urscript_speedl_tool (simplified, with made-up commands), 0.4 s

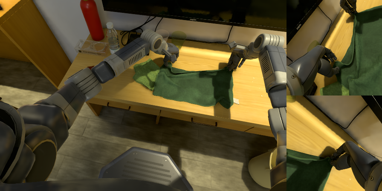R 455 581 509, -2 99 -14, 19 14 97, 0, tips 15 36 124, 21 50 125, 6 48 126, -13 47 122, -28 49 109. L 140 575 534, 6 100 5, -78 7 -62, 27, tips 15 -26 124, 21 -68 125, 4 -68 125, -13 -69 122, -28 -70 109. Camera 1105, 0 87 50, 100 0 0

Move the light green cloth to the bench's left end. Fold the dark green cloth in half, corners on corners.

right: speedl(in_tool([0.000, 0.000, 0.000, 0.00, 0.00, 0.00]), a=5)
right: rq_move(255)
right: set_thumb([0.000, 0.000, 0.000])
right: set_index([0.000, 0.000, 0.000])
right: set_middle([0.000, 0.000, 0.000])
right: set_ring([0.000, 0.000, 0.000])
right: set_little([0.000, 0.000, 0.000])
left: speedl(in_tool([0.001, 0.001, 0.006, 0.00, 0.00, 0.00]), a=5)
left: rq_move(197)
left: set_thumb([0.000, -0.008, 0.000])
left: set_index([0.000, 0.011, 0.000])
left: set_middle([0.000, 0.011, 0.000])
left: set_ring([0.000, 0.014, 0.000])
left: set_little([0.000, 0.012, 0.000])
